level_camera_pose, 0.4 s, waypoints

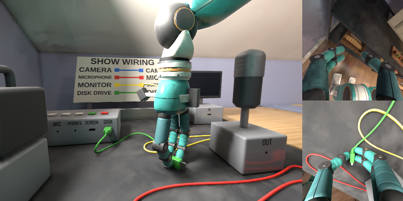R 39 140 249, -1 100 1, 55 0 84, 8, tips 0 -13 146, 12 13 147, -12 11 147. L -272 390 -39, -7 72 70, 73 -44 52, 40, tips 0 29 145, 12 -28 146, -12 -28 146. Base. Camera 937, 0 12 99, 100 0 0
R510535312499600501555500584008t500500500i500500500m500500500 L432598240493572570573456552040t500500500i500500500m500500500 B500500500

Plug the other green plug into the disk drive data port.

R510534312499600501555500584007t500499500i500493500m500500499 L432597240493572570574457552040t500500499i500501500
